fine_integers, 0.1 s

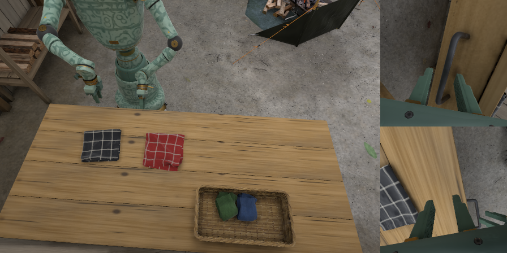R 566 -18 904, 18 0 -98, -98 4 -18, 30. L 486 177 705, 77 0 -64, 64 0 77, 36. Base. Camera 1249 524 1900, -48 -2 -88, -6 100 1
56619,-1771,90413,-20871,21674,-1890,2990,48566,17716,70542,16976,17013,8002,3592,0,0,0

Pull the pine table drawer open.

56605,-1768,90402,-20865,21676,-1882,2990,48663,17792,70469,16990,17019,8006,3592,-18,-17,5
